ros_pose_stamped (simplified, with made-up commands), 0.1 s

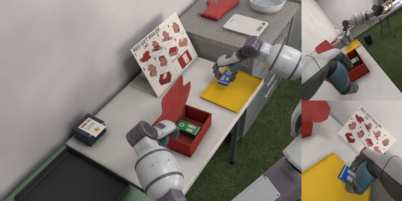R 623 -414 78, 1 -8 -100, 99 13 0, 50, tips 21 20 153, 30 91 154, 5 90 154. L 597 158 146, 1 -17 -98, -6 98 -17, 59, tips 21 -18 153, 30 -98 154, 6 -98 155. Base. Camera 22 942 1338, 46 -55 -69, -81 -58 -8
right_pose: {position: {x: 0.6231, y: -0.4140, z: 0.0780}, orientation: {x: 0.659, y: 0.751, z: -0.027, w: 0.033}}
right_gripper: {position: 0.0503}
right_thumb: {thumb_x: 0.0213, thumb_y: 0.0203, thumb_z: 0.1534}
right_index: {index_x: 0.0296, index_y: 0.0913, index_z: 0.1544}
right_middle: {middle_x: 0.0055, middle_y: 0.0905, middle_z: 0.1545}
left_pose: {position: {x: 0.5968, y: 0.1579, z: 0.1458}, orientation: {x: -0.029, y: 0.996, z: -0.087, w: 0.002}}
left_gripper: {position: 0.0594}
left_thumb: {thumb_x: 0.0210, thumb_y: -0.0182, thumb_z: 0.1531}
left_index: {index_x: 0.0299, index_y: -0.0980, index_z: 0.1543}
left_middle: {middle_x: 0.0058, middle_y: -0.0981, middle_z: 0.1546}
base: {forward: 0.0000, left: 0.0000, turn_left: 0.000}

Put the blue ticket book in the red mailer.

right_pose: {position: {x: 0.6161, y: -0.3712, z: 0.0919}, orientation: {x: 0.589, y: 0.807, z: -0.023, w: 0.034}}
right_gripper: {position: 0.0358}
right_thumb: {thumb_x: 0.0221, thumb_y: 0.0323, thumb_z: 0.1521}
right_index: {index_x: 0.0295, index_y: 0.0844, index_z: 0.1534}
right_middle: {middle_x: 0.0056, middle_y: 0.0853, middle_z: 0.1533}
left_pose: {position: {x: 0.5968, y: 0.1577, z: 0.1452}, orientation: {x: -0.029, y: 0.996, z: -0.087, w: 0.001}}
left_gripper: {position: 0.0595}
left_thumb: {thumb_x: 0.0211, thumb_y: -0.0186, thumb_z: 0.1531}
left_index: {index_x: 0.0299, index_y: -0.0982, index_z: 0.1543}
left_middle: {middle_x: 0.0058, middle_y: -0.0982, middle_z: 0.1545}
base: {forward: -0.0001, left: 0.0000, turn_left: 0.000}
